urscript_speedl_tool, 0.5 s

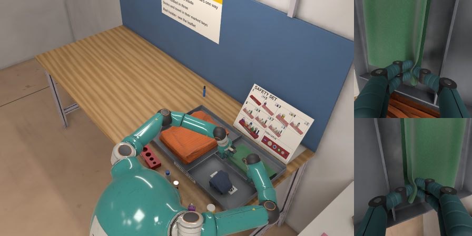R 407 1447 1096, 23 93 28, 74 -35 58, 1, tips 0 -7 142, 12 11 146, -12 11 146. L 285 1446 1257, 32 93 19, -71 36 -60, 0, tips 0 7 143, 12 -8 146, -12 -8 146. Base. Camera 1488, -1 68 74, 100 1 0

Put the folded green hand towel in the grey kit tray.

speedl(in_tool([0.000, -0.012, 0.003, 0.02, 0.00, 0.00]), a=5) # right
rq_move(255) # right
set_thumb([0.000, -0.029, 0.018]) # right
set_index([0.000, 0.025, 0.012]) # right
set_middle([0.000, 0.027, 0.013]) # right
speedl(in_tool([-0.002, 0.011, 0.004, -0.01, 0.00, 0.00]), a=5) # left
rq_move(255) # left
set_thumb([0.000, 0.033, 0.016]) # left
set_index([0.000, -0.028, 0.013]) # left
set_middle([0.000, -0.030, 0.012]) # left
set_base([0.000, 0.000, 0.000])
